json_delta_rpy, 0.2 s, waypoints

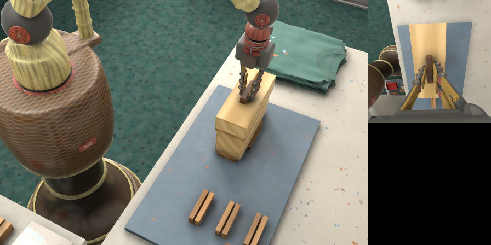R 476 407 207, 0 -1 -100, 94 34 0, 17. Camera 995 -317 1116, -47 43 -77, 67 74 0

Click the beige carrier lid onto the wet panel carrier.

{"arm": {"position": {"x": 0.1, "y": -0.1, "z": 41.9}, "rotation": {"roll": -0.2, "pitch": 0.0, "yaw": 0.0}, "grip": 0.38}}
